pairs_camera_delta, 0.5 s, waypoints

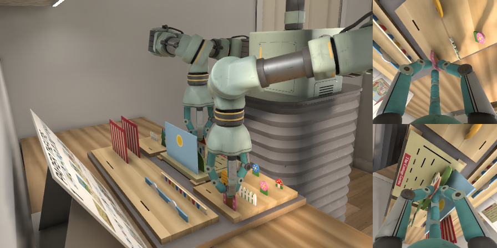R 39 33 867, 4 96 29, -86 18 -47, 0, tips 0 -9 146, 5 4 146, -6 4 146. L 94 141 658, 4 96 29, 86 -18 47, 15, tips 0 15 147, 13 -8 147, -13 -7 146. Base. Camera 408, -4 -96 -28

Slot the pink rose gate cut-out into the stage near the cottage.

R: position x=+2 y=+11 z=+5 rotation rx=+0.1 ry=-0.5 rz=-0.2 grip=+10 thumb thumb_x=+0 thumb_y=+16 thumb_z=-9 index index_x=-18 index_y=-11 index_z=-15 middle middle_x=+19 middle_y=-12 middle_z=-15 | L: position x=+0 y=+0 z=+0 grip=+1 index index_x=+0 index_y=+0 index_z=+0 middle middle_x=+1 middle_y=+0 middle_z=-1 | base forward=+0 left=+0 turn_left=+0.0
